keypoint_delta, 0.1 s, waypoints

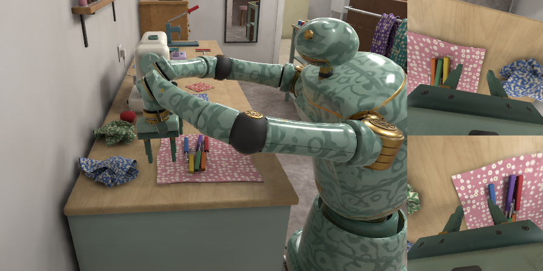R -110 497 1004, 7 100 2, 100 -7 5, 56. L -118 488 817, 5 100 0, -100 5 -5, 56. Base. Camera 686, 0 46 89, 100 0 0

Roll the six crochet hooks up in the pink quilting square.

R489514506500500498500500498 L505517539488496498488504498 B500501500
